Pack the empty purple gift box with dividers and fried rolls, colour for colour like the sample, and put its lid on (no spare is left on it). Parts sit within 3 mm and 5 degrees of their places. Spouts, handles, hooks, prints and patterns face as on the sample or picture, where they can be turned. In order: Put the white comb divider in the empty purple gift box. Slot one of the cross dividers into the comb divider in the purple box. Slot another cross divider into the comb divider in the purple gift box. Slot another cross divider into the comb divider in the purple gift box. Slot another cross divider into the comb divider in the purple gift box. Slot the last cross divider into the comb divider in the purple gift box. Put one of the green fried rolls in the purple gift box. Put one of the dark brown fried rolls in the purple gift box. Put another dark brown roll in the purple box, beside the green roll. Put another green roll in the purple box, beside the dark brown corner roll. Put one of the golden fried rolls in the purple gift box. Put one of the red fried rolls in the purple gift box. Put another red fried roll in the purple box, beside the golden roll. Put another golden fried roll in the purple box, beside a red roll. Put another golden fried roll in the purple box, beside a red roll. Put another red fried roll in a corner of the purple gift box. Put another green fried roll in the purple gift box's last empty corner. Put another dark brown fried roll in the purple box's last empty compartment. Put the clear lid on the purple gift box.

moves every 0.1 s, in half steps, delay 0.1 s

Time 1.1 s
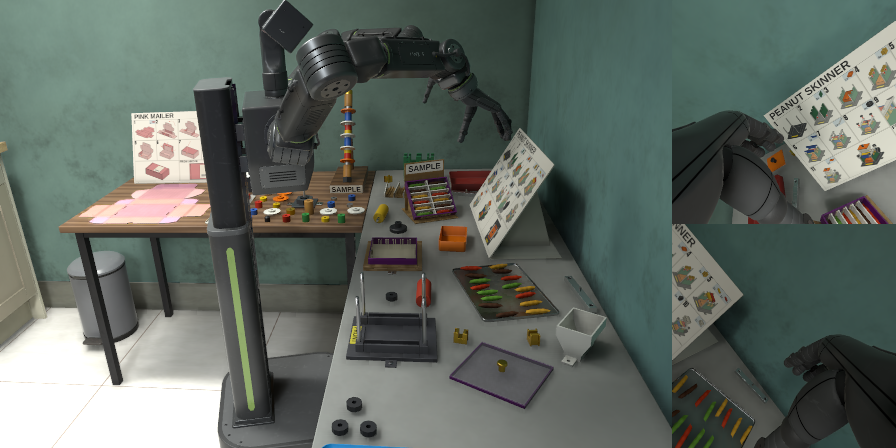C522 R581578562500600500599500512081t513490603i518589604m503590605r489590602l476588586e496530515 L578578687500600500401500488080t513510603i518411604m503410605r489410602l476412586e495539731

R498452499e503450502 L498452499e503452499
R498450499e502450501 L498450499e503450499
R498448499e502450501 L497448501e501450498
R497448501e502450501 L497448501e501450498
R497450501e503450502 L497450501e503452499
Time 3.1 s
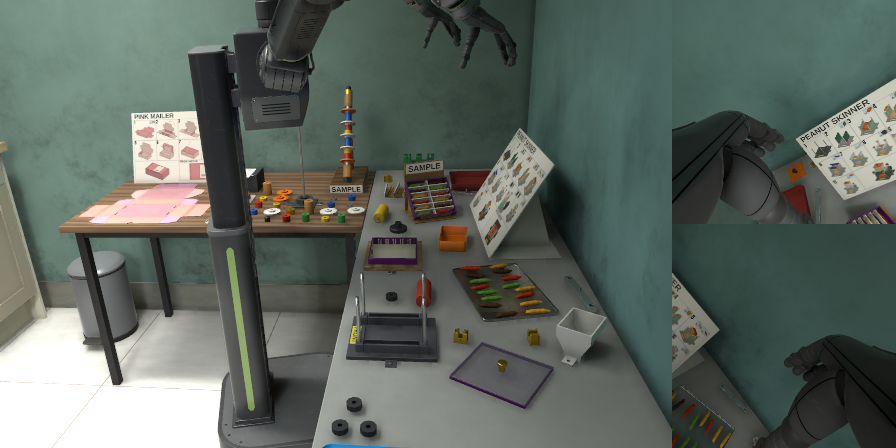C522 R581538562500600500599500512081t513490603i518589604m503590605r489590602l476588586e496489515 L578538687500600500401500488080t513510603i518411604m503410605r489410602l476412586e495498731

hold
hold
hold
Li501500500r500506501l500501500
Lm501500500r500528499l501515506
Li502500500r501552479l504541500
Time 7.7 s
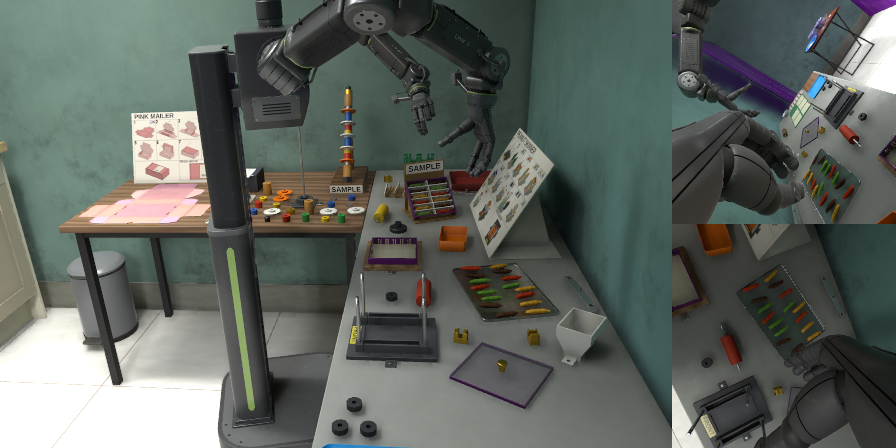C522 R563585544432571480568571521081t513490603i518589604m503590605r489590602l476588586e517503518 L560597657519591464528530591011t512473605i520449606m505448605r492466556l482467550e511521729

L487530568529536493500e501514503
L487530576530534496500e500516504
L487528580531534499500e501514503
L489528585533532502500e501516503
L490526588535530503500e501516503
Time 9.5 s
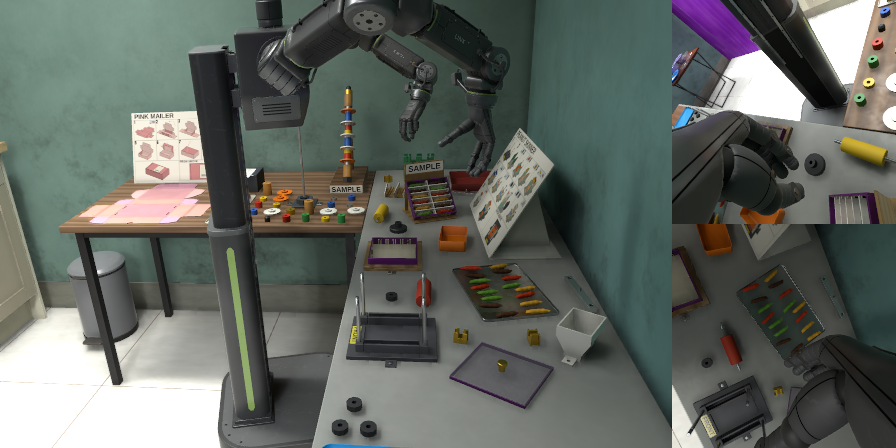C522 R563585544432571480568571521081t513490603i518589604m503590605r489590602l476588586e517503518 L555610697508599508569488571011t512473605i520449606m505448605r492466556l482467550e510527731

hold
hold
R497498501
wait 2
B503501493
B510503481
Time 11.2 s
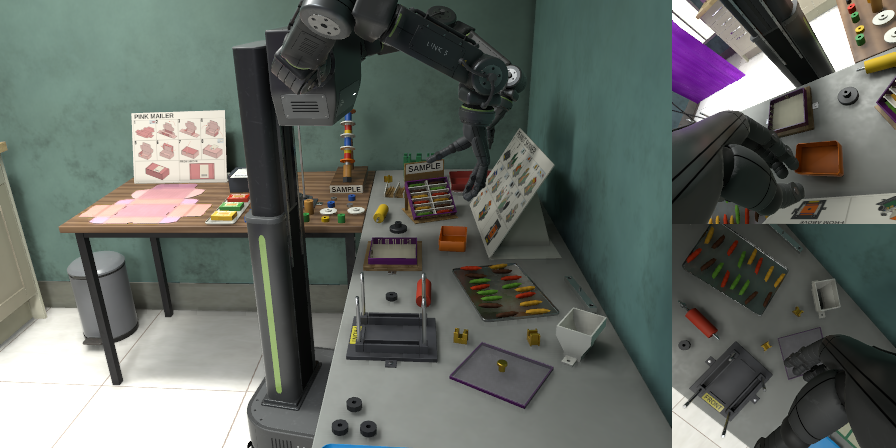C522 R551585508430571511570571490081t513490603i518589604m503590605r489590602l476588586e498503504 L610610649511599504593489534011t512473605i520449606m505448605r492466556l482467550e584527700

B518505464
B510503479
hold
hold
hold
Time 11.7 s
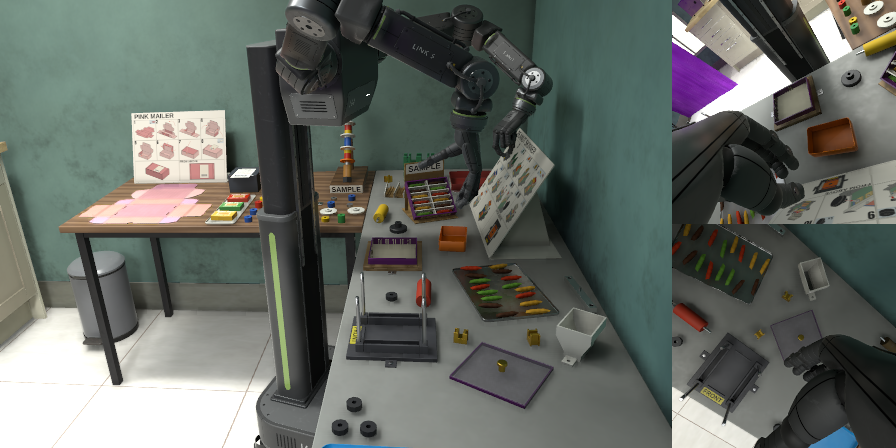C522 R547585503431571516569571485081t513490603i518589604m503590605r489590602l476588586e494503503 L616610639511599503595489527011t512473605i520449606m505448605r492466556l482467550e594527692

hold
hold
hold
hold
hold
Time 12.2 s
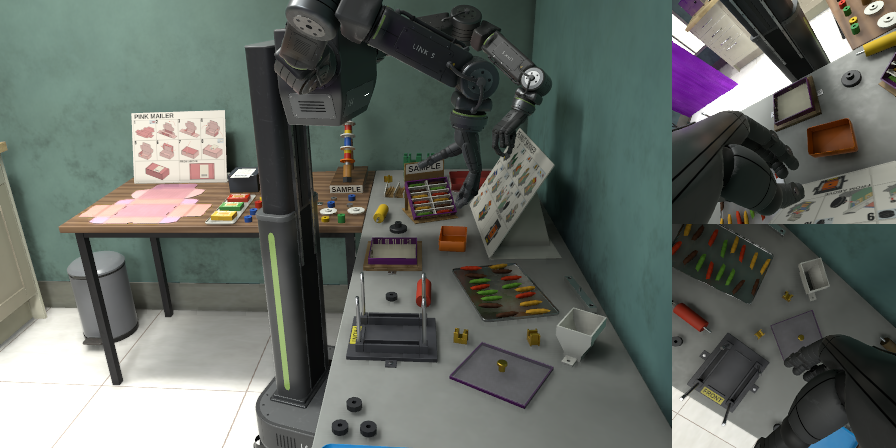C522 R547585503431571516569571485081t513490603i518589604m503590605r489590602l476588586e494503503 L616610639511599503595489528011t512473605i520449606m505448605r492466556l482467550e594527691

L490500522494500494500
L483502546489502491500
L471506580481502485500e453518609
L462508605475504479500e424538643
L455510621475502475500e395546659
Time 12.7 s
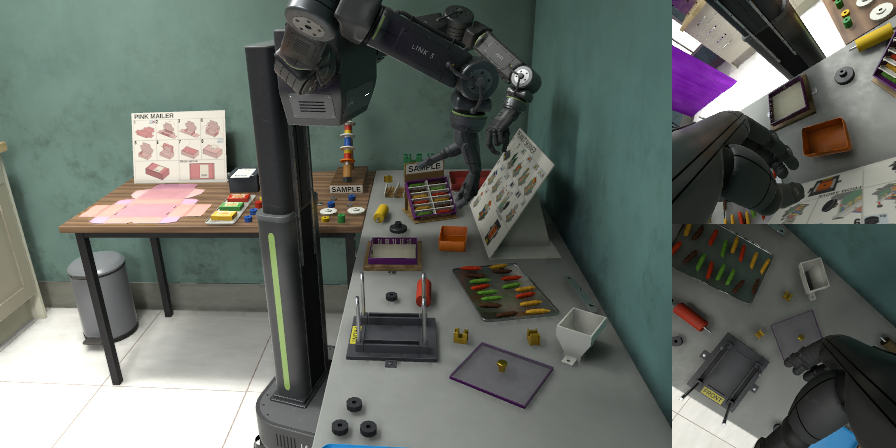C522 R547585503431571516569571485081t513490603i518589604m503590605r489590602l476588586e494503503 L612611650519598493595484528011t512473605i520449606m505448605r492466556l482467550e587529709

L454510628478502474500e380544644
L452510627486502476500
L453510625491502479500
L454510623501500482500
L454512623511496485500
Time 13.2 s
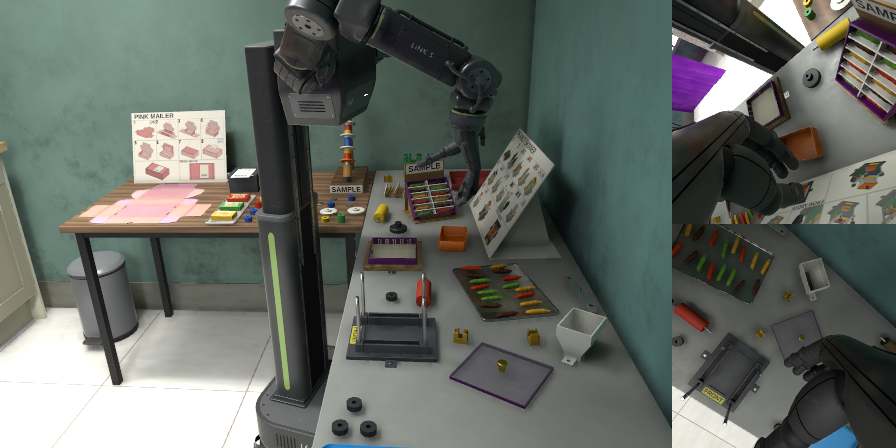C522 R547585503431571516569571485081t513490603i518589604m503590605r489590602l476588586e494503503 L604612675535592482591471529011t512473605i520449606m505448605r492466556l482467550e564536732

L455510621522492489500e402512544
L456510620533490494500e418498532
L457510618541490496500e437482522
L457510618544488495500e447474516
Re502498501 L457510618544488495500e456462510
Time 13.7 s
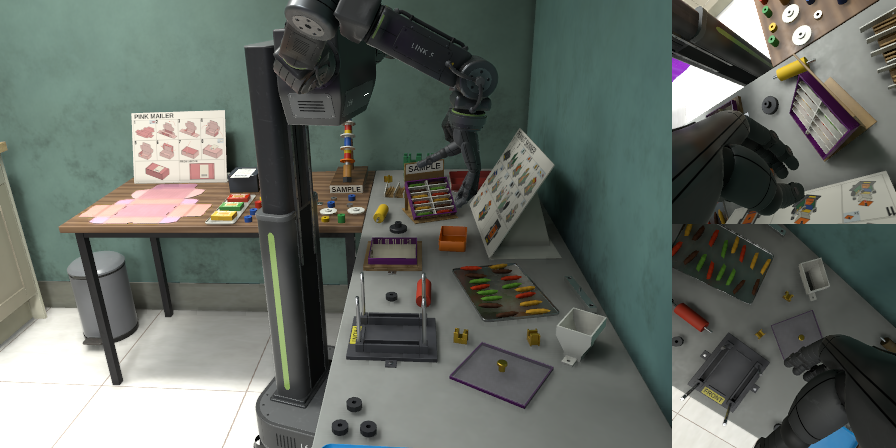C522 R547585503431571516569571485081t513490603i518589604m503590605r489590602l476588586e495503503 L595615703543590502587458527011t512473605i520449606m505448605r492466556l482467550e542539742

L457510618546486496500e464452507
L457512618546486496500e476452502
L458516616543488497500e481458501
L462532612530490503500
L465548604514494512500
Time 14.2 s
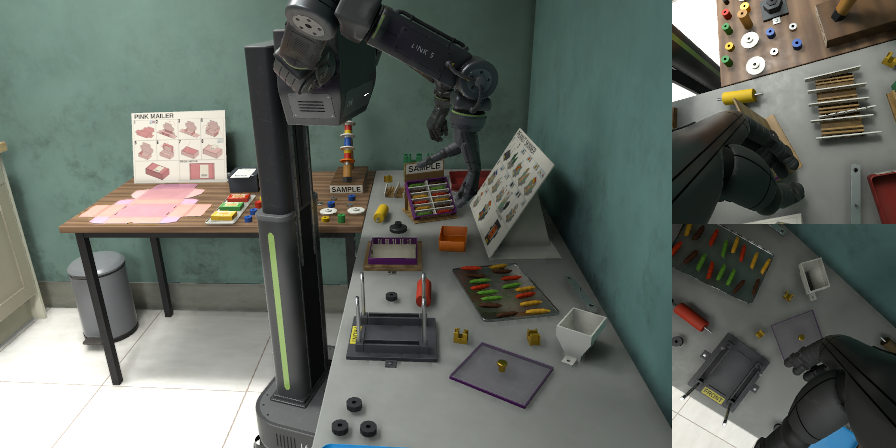C522 R547585503431571516569571485081t513490603i518589604m503590605r489590602l476588586e495503503 L586618730545583534583447519011t512473605i520449606m505448605r492466556l482467550e533530744

L474562584494496522500
L482568561480500528500
L490568538470502529500
L493566524465502529500
L497560514464502528500
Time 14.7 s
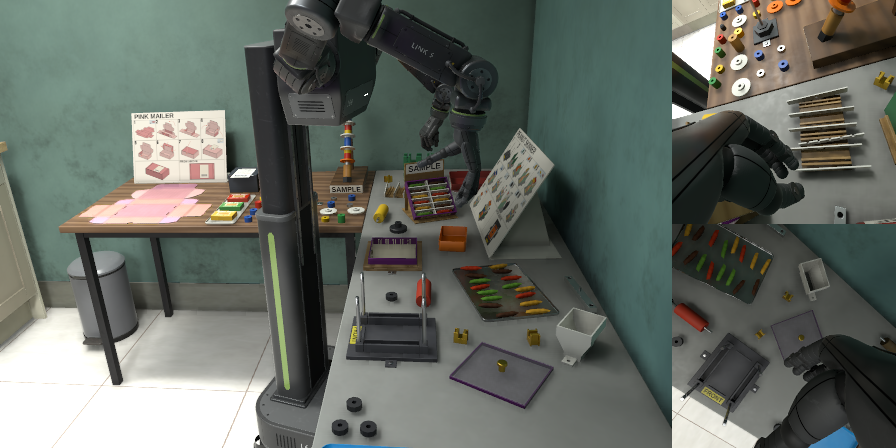C522 R547585503431571516569571485081t513490603i518589604m503590605r489590602l476588586e495503503 L582632745529592526591465524011t512473605i520449606m505448605r492466556l482467550e538531743

L500554509467502525500
L502544505472504521500
L501534503479502513500
L499518502487502507500
hold
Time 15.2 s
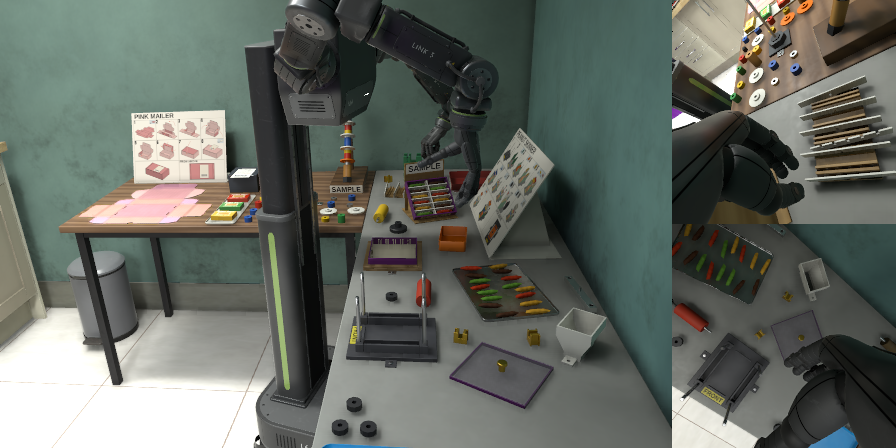C522 R547585503431571516569571485081t513490603i518589604m503590605r489590602l476588586e495503503 L581643746512599504595487528011t512473605i520449606m505448605r492466556l482467550e553541738

L498500499
L498498499500500500500
hold
hold
L491504509501506503500t500498500i500502500m500502500
L482512520501514507500t501495499i500504499m500503499r500500499l500500499
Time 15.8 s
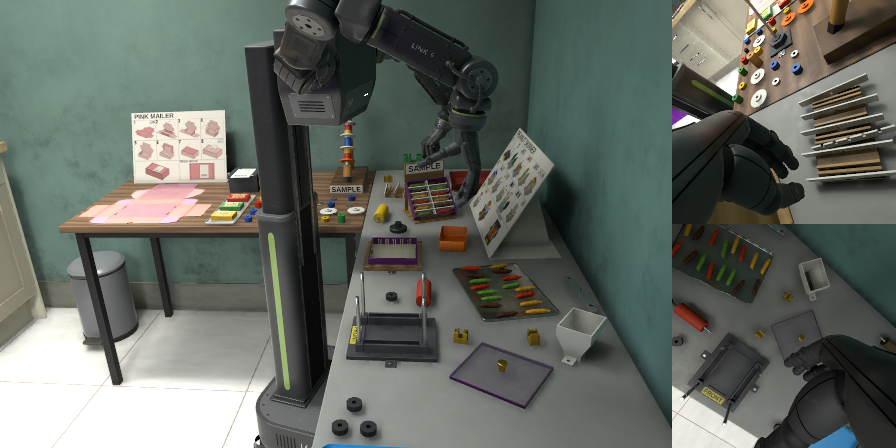C522 R547585503431571516569571485081t513490603i518589604m503590605r489590602l476588586e495503503 L581643746512599503595488528011t512473605i520449606m505448605r492466556l482467550e553541738

L471520536499526513500t500498500i500502500m500502500r500501500
L462528547500534516500
L458534554499540518500i500499500
L455540555500540521500
L456546553501540519500r500499500l500500501
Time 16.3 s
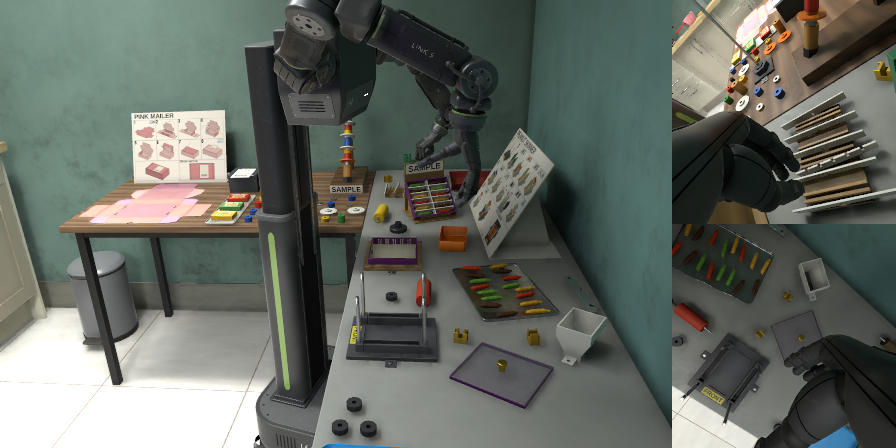C522 R547585503431571516569571485081t513490603i518589604m503590605r489590602l476588586e495503503 L575648754503600501600497509007t513470605i520451606m505451605r492467556l482467550e557545736

L461550549500536516500
L471554534500528512500
L481552521501516507500
L490536510501508503500
hold
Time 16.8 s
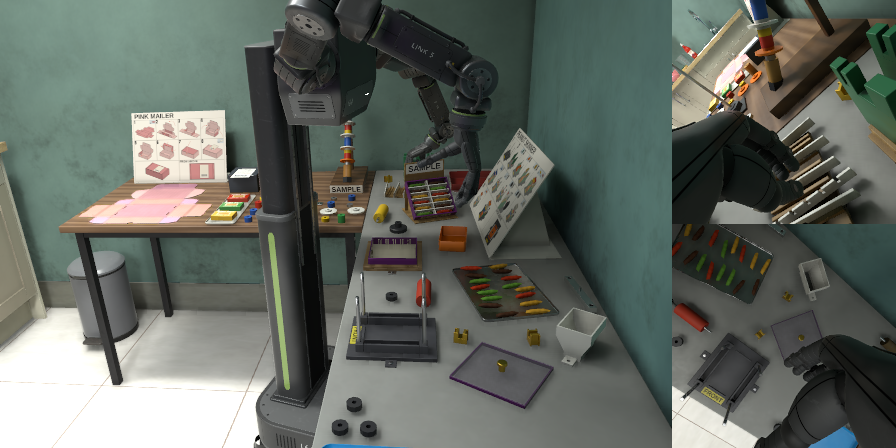C522 R547585503431571516569571485081t513490603i518589604m503590605r489590602l476588586e495503503 L568660763492600501599508485007t513471605i520451605m505451605r492466556l482467550e563557730

hold
hold
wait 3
L501498498
hold
hold
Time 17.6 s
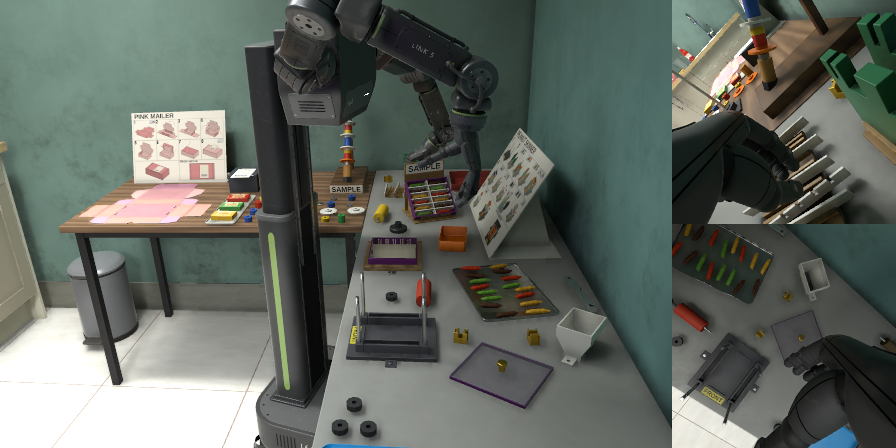C522 R547585503431571516569571485081t513490603i518589604m503590605r489590602l476588586e495503503 L567662764492600502598509484007t513471605i520451605m505451605r492466556l482467550e563560728

hold
L496510500498500495500
L493524501498500487500
L491536500497500480500
L491538500497500480500
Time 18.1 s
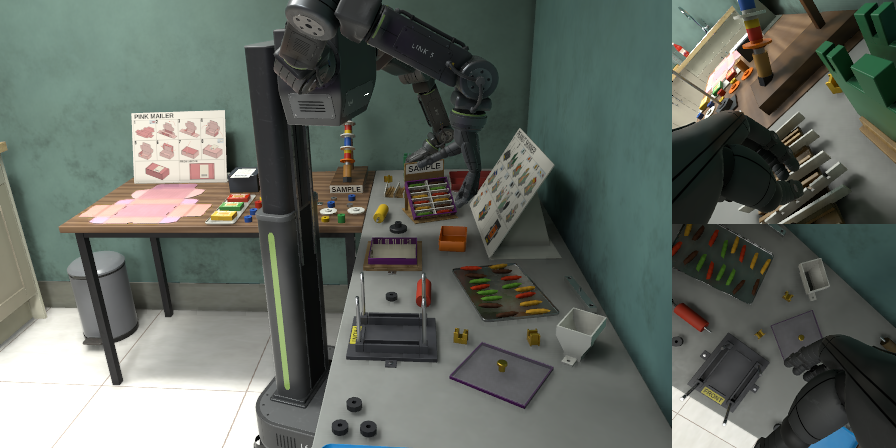C522 R547585503431571516569571485081t513490603i518589604m503590605r489590602l476588586e495503503 L567664764496600501599504484007t513471605i520451605m505451605r492466556l482467550e563560728

L494534499497500485500
L497526498499500490500
L498520499
L497514501t500497500i500503500m500503500
Lt500495500i500505500m500505500
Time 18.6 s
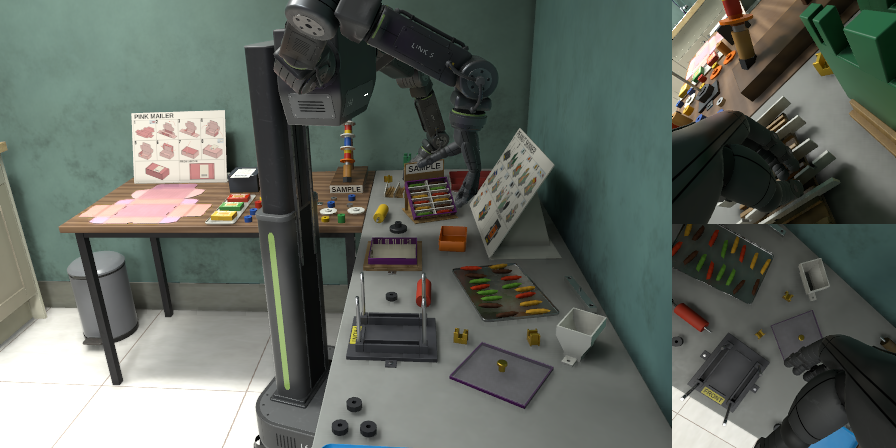C522 R547585503431571516569571485081t513490603i518589604m503590605r489590602l476588586e495503503 L567671764505600500599495484007t513470605i520451605m505451605r492466556l482467550e562564728

L496504500t500495500i500505500m500505500
Lt500496500i500504500
Lt501487495i499505498m499505497r500500499l501500499
Lt503475487i497511494m499510493r500500497l501500498
Lt505468481i496515492m499515490
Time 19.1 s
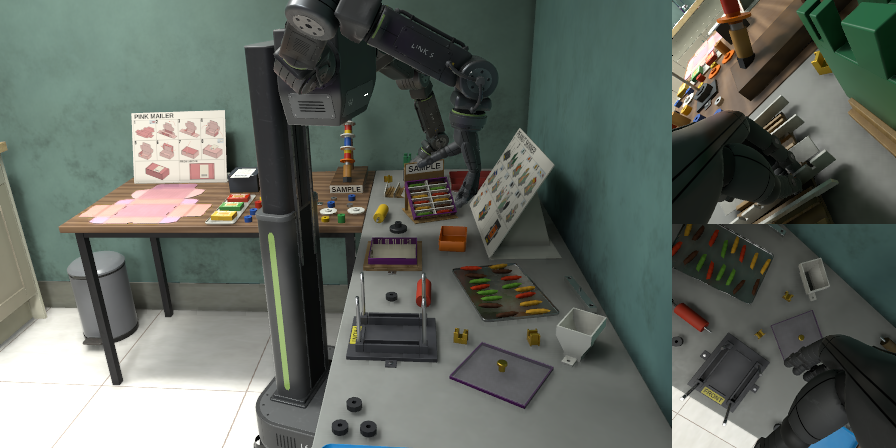C522 R547585503431571516569571485081t513490603i518589604m503590605r489590602l476588586e495503503 L567672764505600499599495484000t512466605i520456606m505455605r492466555l482467550e561565727

Lt505470482l501500498
Lt505470483m498516491r500500498l501500498
Lr500500498
L498496499r500500498l500500498
L498478499
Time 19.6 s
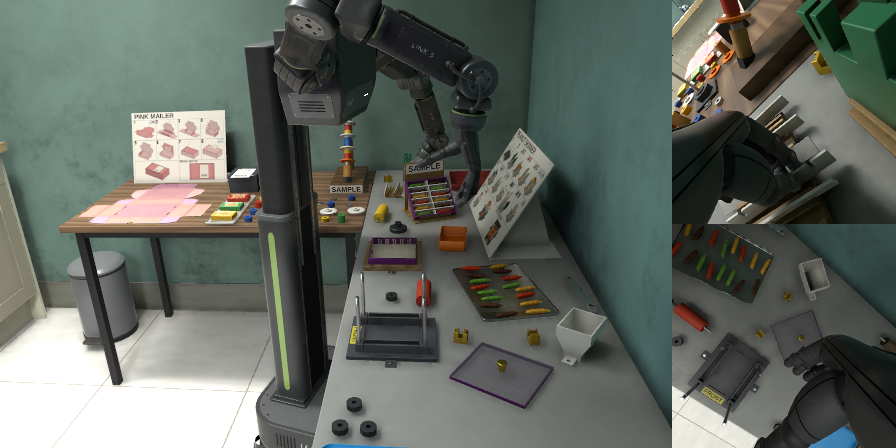C522 R547585503431571516569571485081t513490603i518589604m503590605r489590602l476588586e495503503 L567672764505600499599495484000t513465604i522456605m506455605r492466551l483467547e561565727

L497456498r500500498l500500498
L484428488500496500500
L466412474499490502500m497516490r500500498l500499498
L440422452497482501500
L419444436496474503500
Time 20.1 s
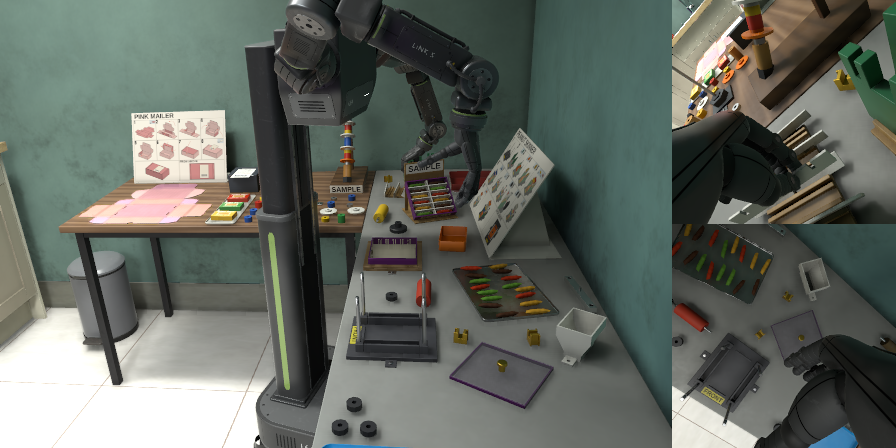C522 R547585503431571516569571485081t513490603i518589604m503590605r489590602l476588586e495503503 L562658760505600500599495489000t513465604i522456605m506455605r492466549l482466544e556547736

L403470423496470503500t505470482i494515492r499499499l500499499
L399486418496468503500
L396496416495468504500
L395498418494466503500
L395500418494466503500r500499499
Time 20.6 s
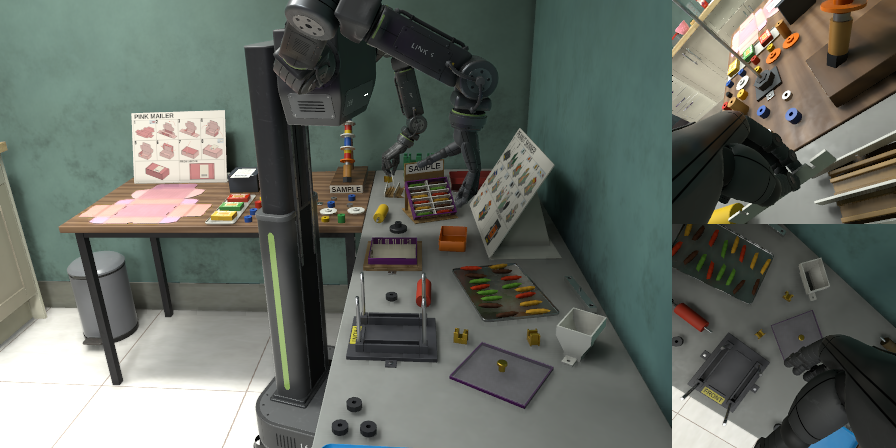C522 R547585503431571516569571485081t513490603i518589604m503590605r489590602l476588586e495503503 L543654745504600499599497509000t513465604i521456605m506455605r491465548l482465543e549539740

L395498418496466503500
L398498413495466504500
L402498408495466504500
L410500403495464504500
L418500397495462504500
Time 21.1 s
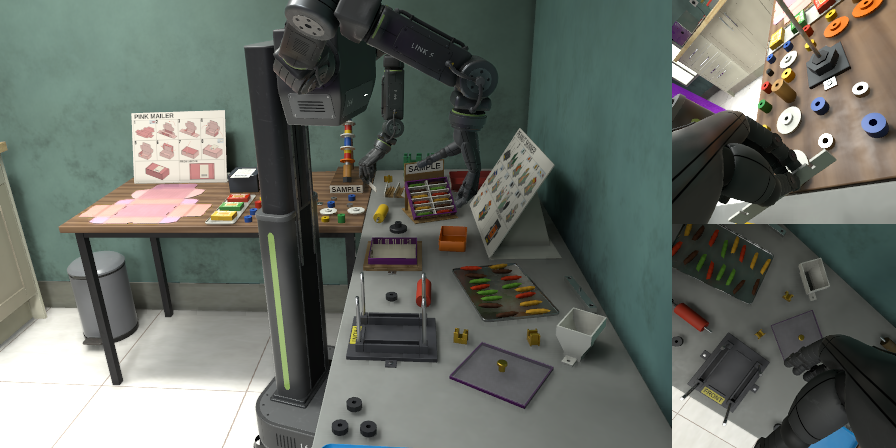C522 R547585503431571516569571485081t513490603i518589604m503590605r489590602l476588586e495503503 L521654726502600497594499534000t513465604i521456605m506455605r491465547l482465543e547537741

L428498391495460504500
L439498383495460504500
L454498378495460504500
L468498372495458504500
L486498370496458503500t506470483r500499500
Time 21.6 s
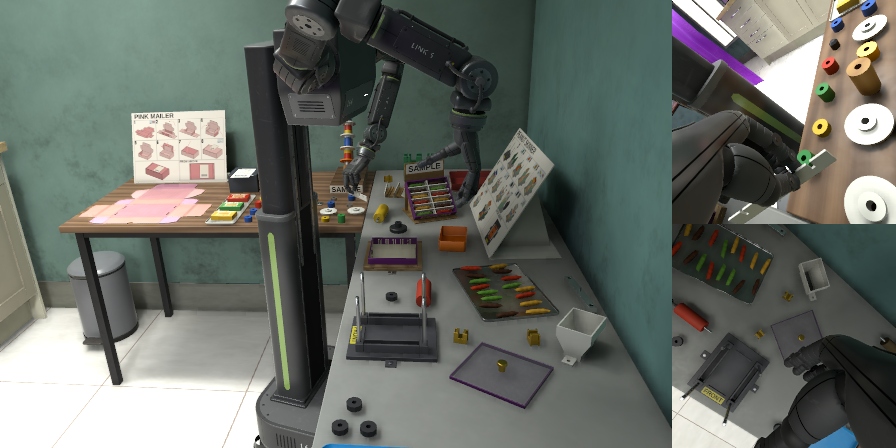C522 R547585503431571516569571485081t513490603i518589604m503590605r489590602l476588586e495503503 L507654701501600494579502561000t513465604i521456605m506455605r491465547l482465543e550544739

L500498369496460503500
L515498371496464503500
L528498373496464503500
L537498376495466502500e523554467
L543498378495466502500e514552471
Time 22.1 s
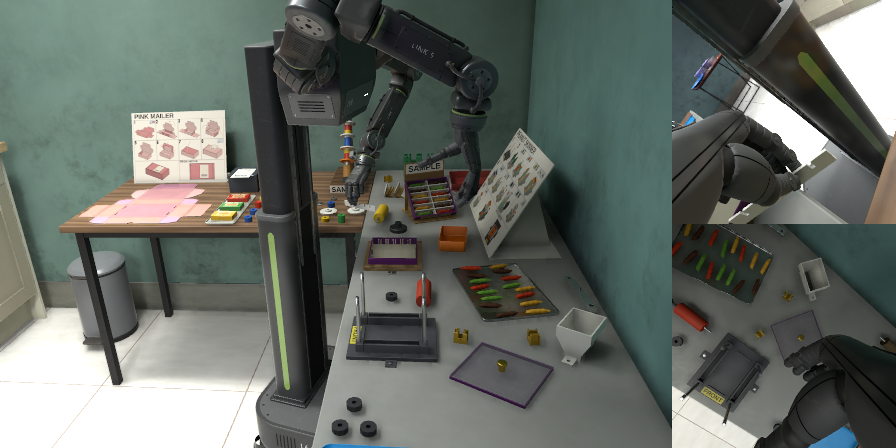C522 R547585503431571516569571485081t513490603i518589604m503590605r489590602l476588586e495503503 L509654673501600493558505581000t513465604i521456605m506455605r492464547l482465543e558558732

L549498381495466502500
L550498382496468503500
L552498382496468503500
L554500383495468502500
L553502385496468500500
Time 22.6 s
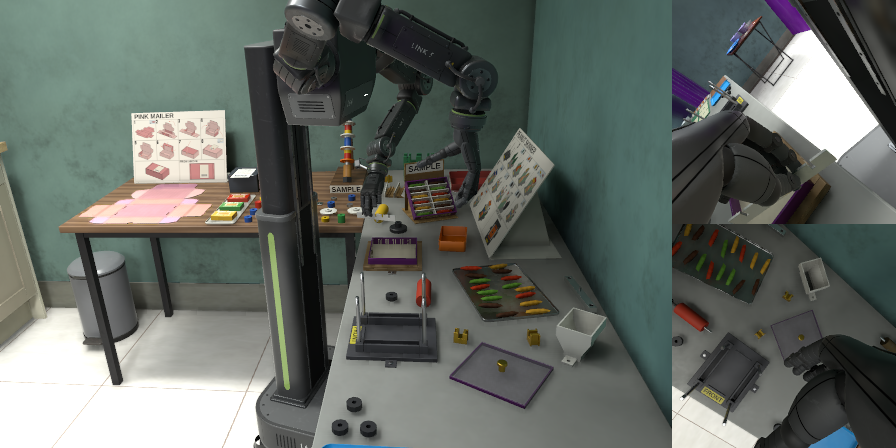C522 R547585503431571516569571485081t513490603i518589604m503590605r489590602l476588586e495503503 L520654646501600490536509593000t513465604i521456605m506455605r492464547l482465543e563569723

L549504392496470500500
L542510404496474500500e518548439
L537516422497478501500
L526528446497484501500
L517534466498490499500t506470482i494516491m498517489
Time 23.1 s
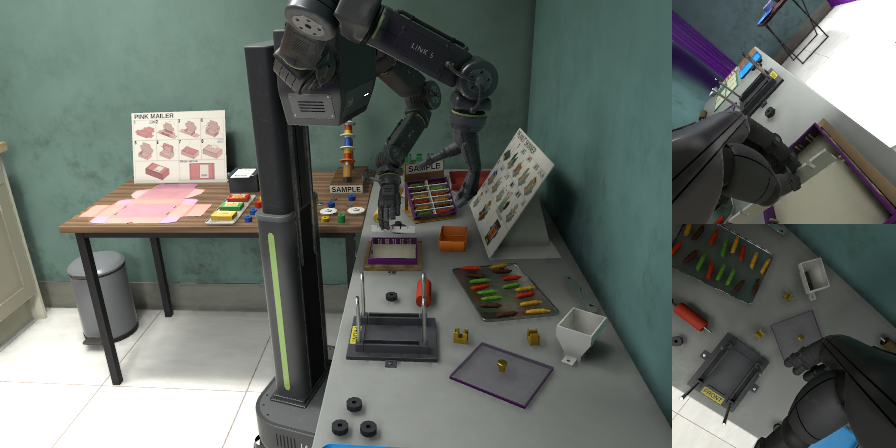C522 R547585503431571516569571485081t513490603i518589604m503590605r489590602l476588586e495503503 L531657623502599489515511598000t513465604i521456605m506455605r492464547l482465543e568582708

L506528485498494499500
hold
hold
hold
hold
hold
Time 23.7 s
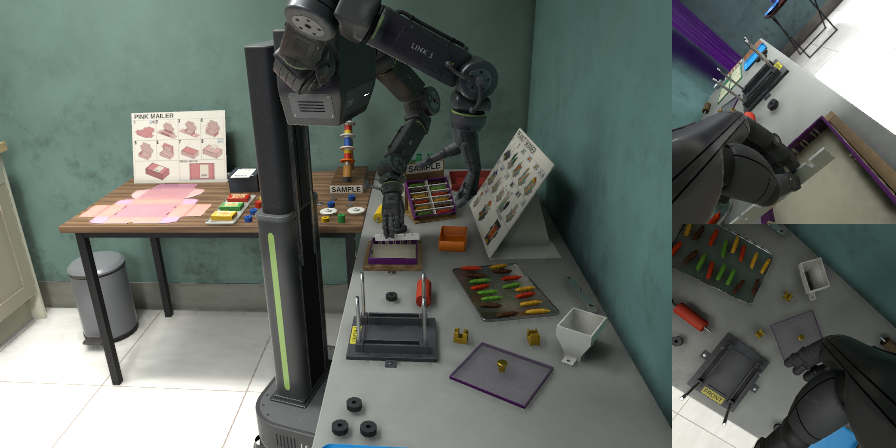C522 R547585503431571516569571485081t513490603i518589604m503590605r489590602l476588586e495503503 L532661621503599488513512599000t513465604i521456605m504456605r492464547l482465543e566585707

L499500502
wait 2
L493508501498500499500
L488516500
L484522500497500498500
L484522500
L488518500
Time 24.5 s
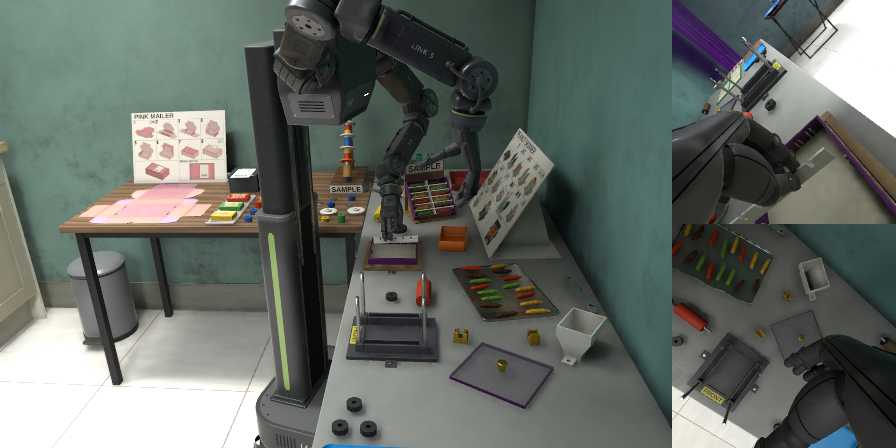C522 R547585503431571516569571485081t513490603i518589604m503590605r489590602l476588586e495503503 L530663621503599487513512598000t513465604i521456605m504456605r492464547l482465543e564587707

L493514501498500499500
L495510502
L495506502
L495504502499500502500
L497504501500498504500
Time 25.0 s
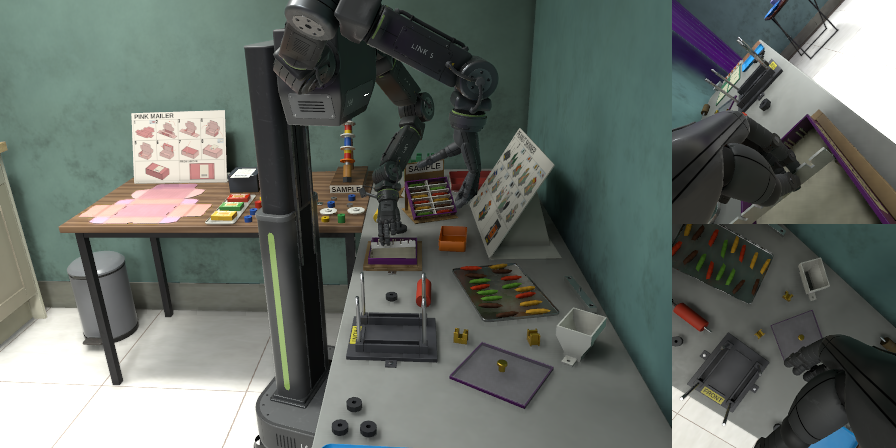C522 R547585503431571516569571485081t513490603i518589604m503590605r489590602l476588586e495503503 L528666621504599486513514598000t513465604i521456605m504456605r492464547l482465543e562589707

L500508500502498505500
L502510501502500505500
L502514501
L501514503501500503500
L499512502
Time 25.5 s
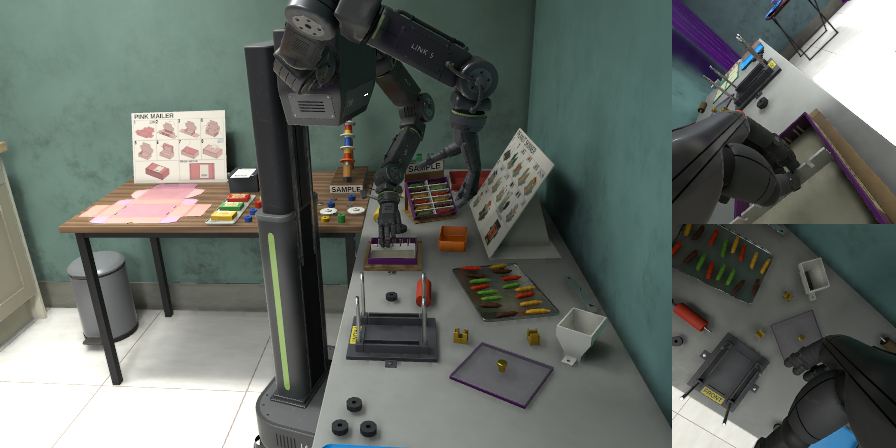C522 R547585503431571516569571485081t513490603i518589604m503590605r489590602l476588586e495503503 L529668621500599486512513598000t513465604i521456605m504456605r492464547l482465543e562589706

hold
hold
hold
L499502502t506470483i495518491m499516490
L499506502t504477489i496513494m500512493
L499506502t501492497i499505498m500504498
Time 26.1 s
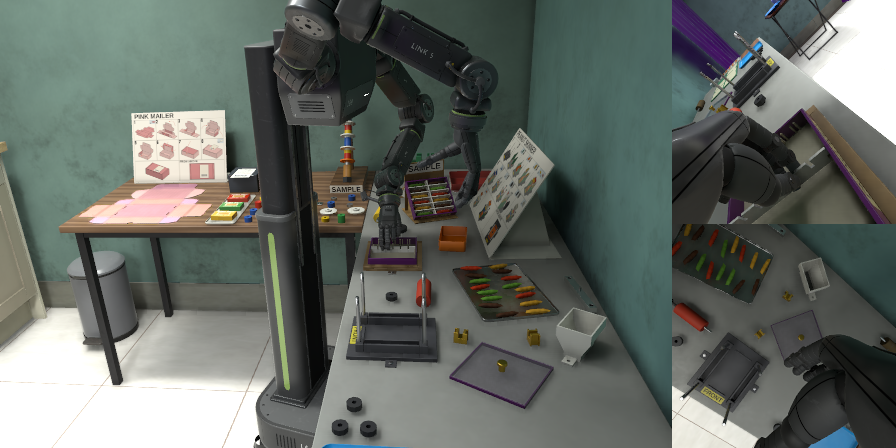C522 R547585503431571516569571485081t513490603i518589604m503590605r489590602l476588586e495503503 L529670621500599487512513598000t513465604i520456605m505456605r492464547l482465543e561590705

Lt500501500i501500500m500499500
Lt501501500i501499500
Lt501501500i500498500m500498500
Lt500501500i500497500m500498500
Lt500502500m500497500
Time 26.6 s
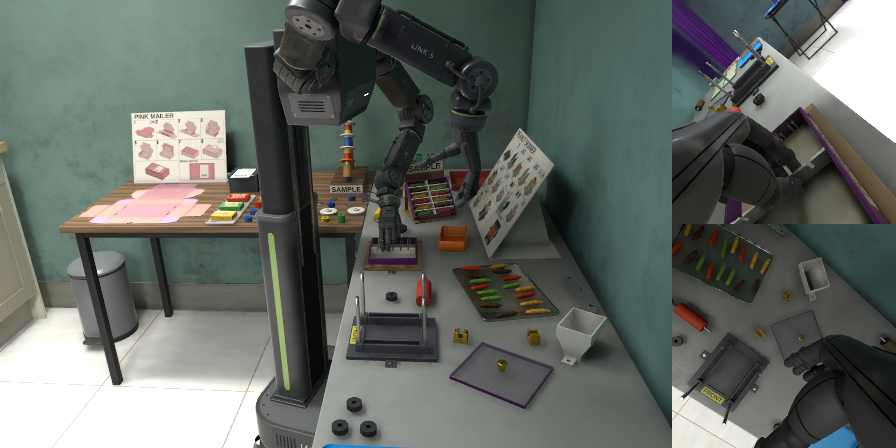C522 R547585503431571516569571485081t513490603i518589604m503590605r489590602l476588586e495503503 L529671621500599487512513598001t513468604i521454605m504454605r492464547l482465543e561590705

Lm500498500
Lt500502500i500499500r500500502l500501502
Lr500501503l500501504
Lt500501500i500499500m501499500r500503504
Lr500502505
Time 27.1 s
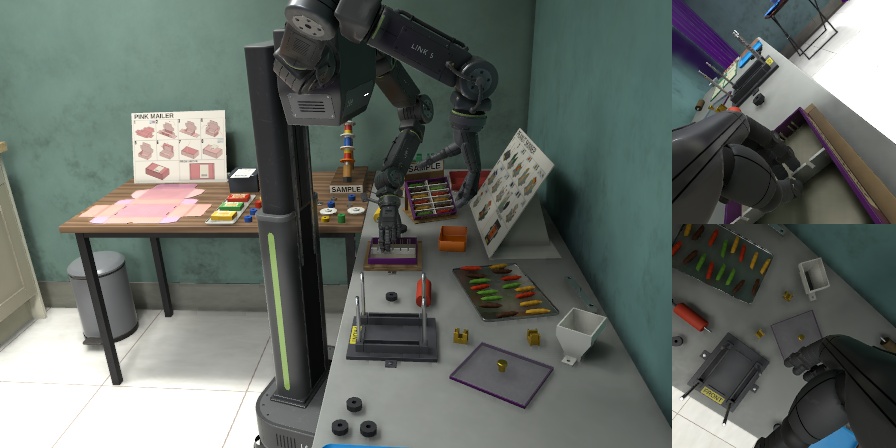C522 R547585503431571516569571485081t513490603i518589604m503590605r489590602l476588586e495503503 L529671621500599487512513598006t513470604i521452605m504451605r492464549l482466545e561590705

Li499499500r500500503l500500501
Lr500499503l500500501
Lr500500502l500500501
Ll500500501
L499496502l500500501
L499480502r500500501l501501502
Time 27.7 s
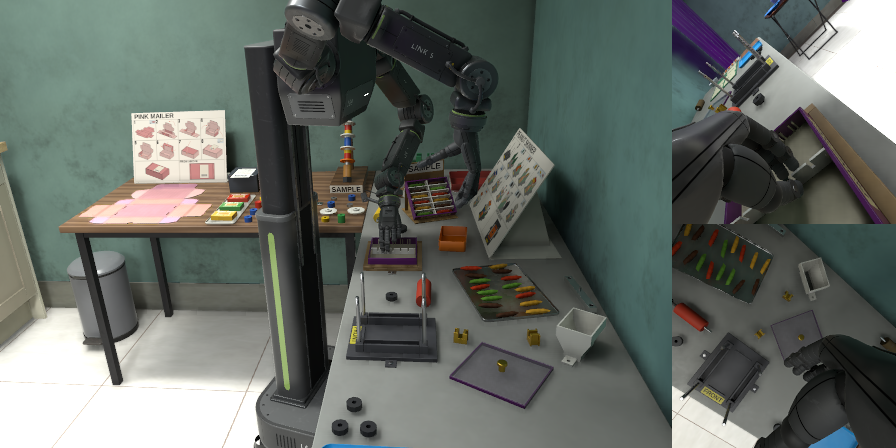C522 R547585503431571516569571485081t513490603i518589604m503590605r489590602l476588586e495503503 L529671621500599487512513598007t513470604i520450605m505450605r492466555l481466548e561590705

L501456503
L509426505497502496500
L525410509498502492500t500503500i500498500m500498500e539448524
L555428520494506483500
L588464531492508473500t500502500
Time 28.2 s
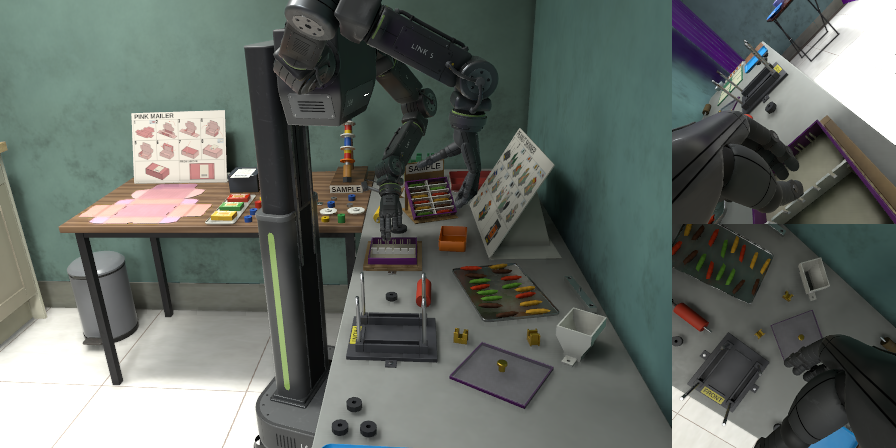C522 R547585503431571516569571485081t513490603i518589604m503590605r489590602l476588586e495503503 L530660621502599486513514598008t513471604i520450605m505450605r492466556l482467550e565585708

L608494540492512466500
L617508545492512461500
L615508548492514461500
L605508550493518464500
L562502541494524478500
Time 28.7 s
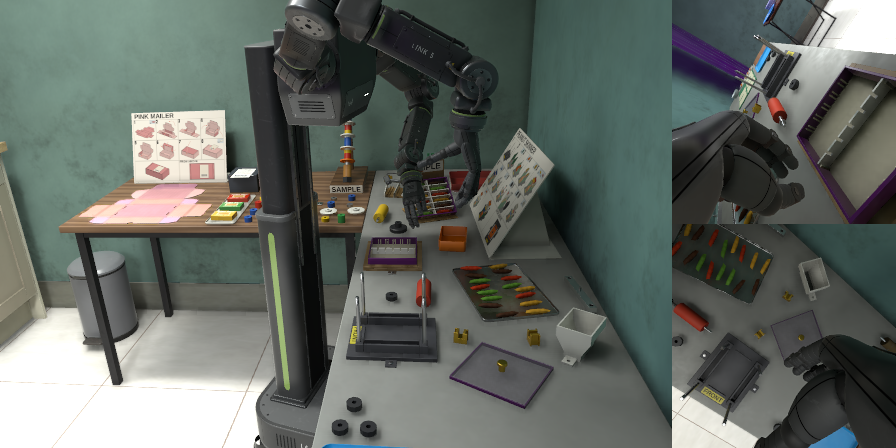C522 R547585503431571516569571485081t513490603i518589604m503590605r489590602l476588586e495503503 L554656629524595479524515596012t513473604i520448605m505448605r492466556l482467550e567574718

L512500532496530495500
L467496518498534512500
L443496512499536522500
L432492507498536529500
L428490510499534530500
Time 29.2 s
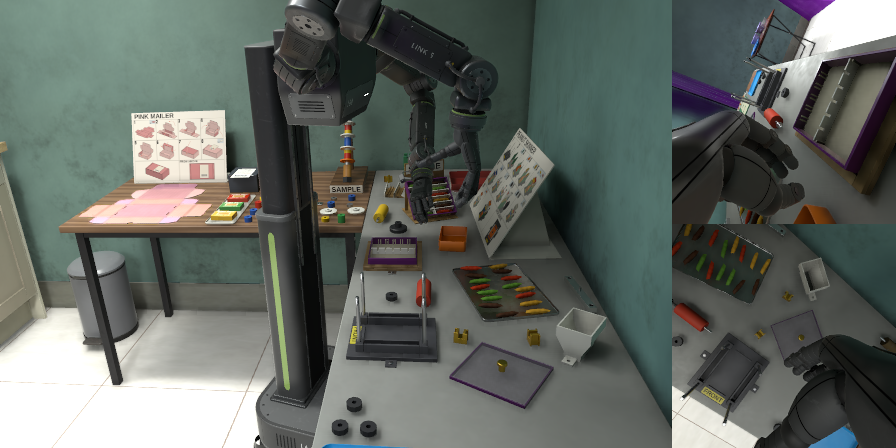C522 R547585503431571516569571485081t513490603i518589604m503590605r489590602l476588586e495503503 L557656635521593470545518587012t513473604i520448605m505448605r492466556l482467550e567568721

L434484520500536528500
L446482531503538523500e527476488
L477478554507538513500e524458498
L508474576512538500500e515442513
L532472594517538491500e499434530
